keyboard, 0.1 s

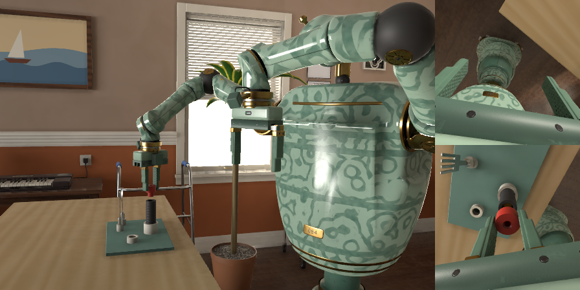R -218 264 1198, 0 100 0, 66 0 75, 32. L 84 115 784, 0 100 0, -64 0 77, 110. Base. Camera 432, 0 10 99, 100 -2 0

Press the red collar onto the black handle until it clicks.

R> f5 x32
